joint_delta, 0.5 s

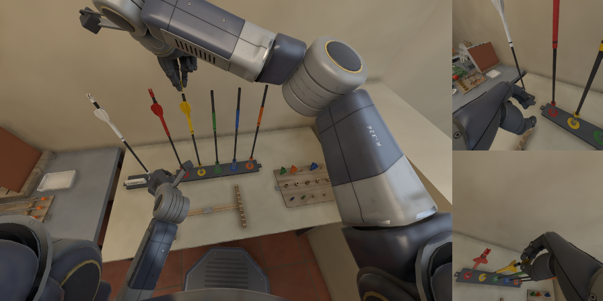R joints -18 106 -79 57 59 -102 73, 521 145 525, 2 -3 -100, 99 -10 2, 2, tips 15 37 124, 23 54 125, 6 54 125, -10 43 56, -22 42 51. L joints -1 -21 -19 125 -47 -74 90, 386 215 217, 45 -10 -89, -42 -90 -11, 22, tips 16 -28 125, 24 -66 125, 7 -65 126, -10 -40 66, -21 -39 60. Torso joints 639. Base. Camera 106 4 791, 59 2 -81, 4 -100 0

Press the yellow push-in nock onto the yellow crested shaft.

R502488496508493503511498t500509497i499497499m500494497r500499500l501499501 L500500500500500500500501t500500500i500499500m499499500r500500500l501500499 B500500500
